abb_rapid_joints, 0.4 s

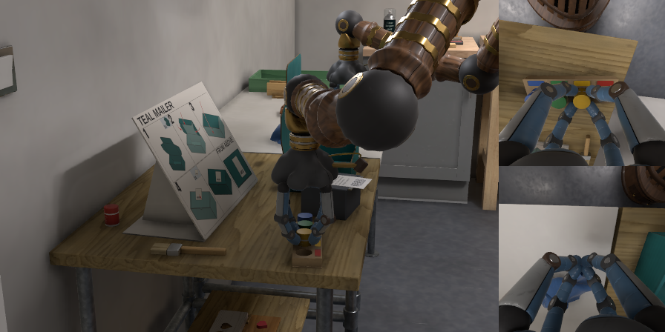R joints 42 32 -40 86 22 -111 -69, 699 -404 96, 0 0 -100, 33 94 0, 6, tips 0 -14 178, 12 -1 178, 1 12 178, -11 -2 178. L joints 95 61 -127 131 44 -86 35, 377 334 45, 0 0 -100, -97 23 0, 30, tips 0 25 179, 24 1 180, 0 -25 179, -25 0 180. Torso joints 452. Base. Camera -350 1472 600, 58 -76 -29, -80 -60 -2
T_ROB_R: MoveAbsJ [42.0,32.4,-40.0,86.3,21.9,-110.8,-69.3], vmax, fine, tool0;
T_ROB_R: g_MoveTo 5.7;
T_ROB_R: Set_thumb [0.0,-13.7,177.9];
T_ROB_R: Set_index [11.8,-0.6,177.9];
T_ROB_R: Set_middle [0.7,11.6,178.0];
T_ROB_R: Set_ring [-11.3,-1.6,178.1];
T_ROB_L: MoveAbsJ [95.4,60.5,-127.3,131.4,44.1,-85.7,34.6], vmax, fine, tool0;
T_ROB_L: g_MoveTo 30.0;
T_ROB_L: Set_thumb [0.0,24.6,179.1];
T_ROB_L: Set_index [24.5,0.8,179.8];
T_ROB_L: Set_middle [0.2,-25.0,178.7];
T_ROB_L: Set_ring [-25.0,-0.1,179.7];
Set_torso [452.3];
Set_base [0.0,0.0,0.0];

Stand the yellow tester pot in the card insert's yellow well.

T_ROB_R: g_MoveTo 0.0;
T_ROB_R: Set_thumb [0.0,-11.9,176.9];
T_ROB_R: Set_index [8.9,-0.7,176.6];
T_ROB_R: Set_middle [2.4,8.7,175.9];
T_ROB_R: Set_ring [-8.8,-2.0,176.6];
T_ROB_L: MoveAbsJ [95.4,60.5,-127.4,131.3,44.0,-85.7,34.6], vmax, fine, tool0;
T_ROB_L: g_MoveTo 48.3;
T_ROB_L: Set_thumb [0.0,35.5,178.7];
T_ROB_L: Set_index [36.9,0.3,178.9];
T_ROB_L: Set_middle [0.2,-36.4,178.7];
T_ROB_L: Set_ring [-35.6,-0.1,179.2];
